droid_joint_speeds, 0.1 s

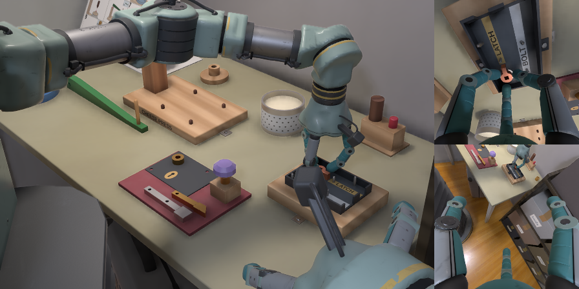R joints 61 46 -31 126 -113 98 -118, 429 -106 1062, 19 74 -65, 95 -30 -6, 142, tips 0 -82 147, 71 41 147, -71 41 147. L joints 77 47 -87 59 -126 98 -150, 576 442 792, -3 3 -100, -67 -74 -1, 25, tips 0 20 146, 18 -11 146, -18 -10 146. Torso joints 315. Base. Camera 285 -449 1448, 9 83 -55, 99 -13 -4

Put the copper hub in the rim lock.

[0.00, 0.00, 0.00, 0.01, 0.00, 0.00, 0.01, 0.00, 0.000, 0.000, 0.000, 0.000, 0.000, 0.000, 0.000, 0.000, 0.000, 0.05, 0.61, 0.07, 1.33, -0.32, -0.14, 0.74, 0.78, 0.000, 0.000, 0.000, 0.000, 0.000, 0.000, 0.000, 0.000, 0.000, 0.000, 0.000, 0.000, 0.00]
